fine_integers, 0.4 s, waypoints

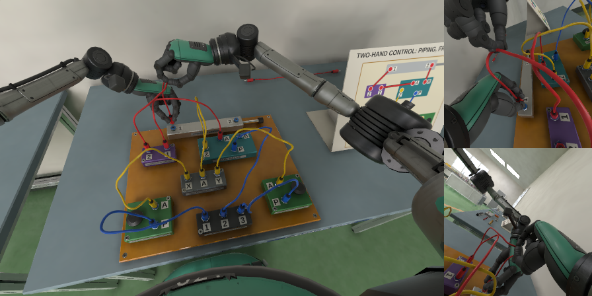R 548 38 1021, 1 68 -73, 0 73 68, 0, tips 18 39 107, 19 52 108, 7 45 63, -10 43 56, -22 42 51. L 554 49 894, -23 -16 -96, -39 92 -6, 4, tips 16 -37 125, 23 -54 125, 6 -58 126, -10 -43 56, -22 -42 51. Base. Head -11 49. Camera 117 -16 1315, 57 -13 -81, -20 -98 2
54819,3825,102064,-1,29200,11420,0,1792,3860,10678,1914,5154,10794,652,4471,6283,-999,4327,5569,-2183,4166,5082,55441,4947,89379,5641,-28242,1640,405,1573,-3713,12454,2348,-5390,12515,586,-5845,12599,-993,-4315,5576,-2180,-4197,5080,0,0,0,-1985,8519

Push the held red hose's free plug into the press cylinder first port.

54849,3821,100950,1,29197,11417,0,1850,4592,10237,2094,4522,10347,651,4454,6258,-1011,4354,5552,-2135,4142,5130,55168,5046,88900,5687,-28921,1957,0,1575,-4830,12109,2235,-4929,12282,560,-5039,12262,-1005,-4343,5563,-2112,-4115,5145,4,4,0,-1979,8519
